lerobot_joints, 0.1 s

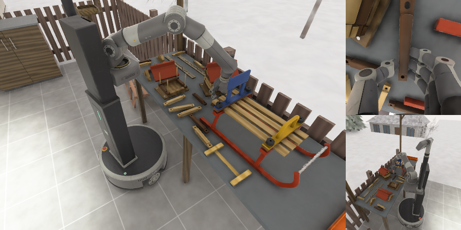R joints 58 60 13 76 -24 58 28, 484 -467 48, 0 12 -99, 3 -99 -12, 17, tips 0 -20 175, 30 20 178, 0 20 178, -30 20 178. Torso joints 790. Base. Camera -408 -986 867, 49 53 -69, 72 -69 -2
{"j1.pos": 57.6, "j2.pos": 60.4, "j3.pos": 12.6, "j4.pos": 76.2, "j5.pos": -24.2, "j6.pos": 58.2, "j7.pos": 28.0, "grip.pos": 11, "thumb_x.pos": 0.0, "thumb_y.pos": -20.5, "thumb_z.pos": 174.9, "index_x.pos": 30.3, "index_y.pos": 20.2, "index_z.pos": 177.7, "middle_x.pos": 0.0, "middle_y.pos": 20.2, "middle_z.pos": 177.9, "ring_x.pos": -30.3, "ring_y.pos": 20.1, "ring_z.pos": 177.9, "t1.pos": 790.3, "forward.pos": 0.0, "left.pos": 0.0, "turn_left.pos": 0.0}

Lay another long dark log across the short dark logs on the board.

{"j1.pos": 58.4, "j2.pos": 56.1, "j3.pos": 12.7, "j4.pos": 79.4, "j5.pos": -23.9, "j6.pos": 59.6, "j7.pos": 27.1, "grip.pos": 2, "thumb_x.pos": 0.0, "thumb_y.pos": 3.6, "thumb_z.pos": 164.0, "index_x.pos": 30.3, "index_y.pos": 5.4, "index_z.pos": 171.9, "middle_x.pos": 0.0, "middle_y.pos": 4.9, "middle_z.pos": 172.5, "ring_x.pos": -30.3, "ring_y.pos": 4.9, "ring_z.pos": 172.5, "t1.pos": 790.4, "forward.pos": 0.0, "left.pos": 0.0, "turn_left.pos": 0.0}
